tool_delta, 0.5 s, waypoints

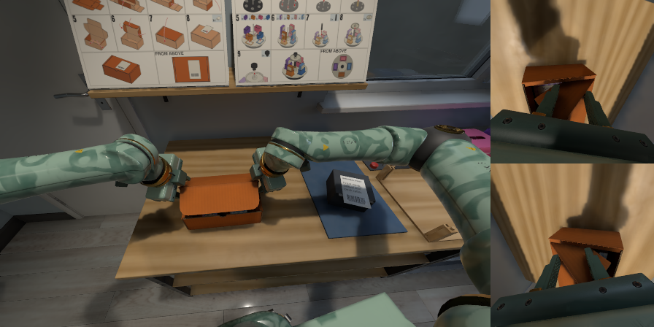R 40 405 316, -21 92 33, 27 38 -89, 46. L -185 404 291, 13 92 36, 6 -37 93, 46. Base. Head -14 46. Camera 531, 0 72 70, 100 0 0

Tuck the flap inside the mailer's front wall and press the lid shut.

R500501501499500500499 L499525421514502496499 B500500500
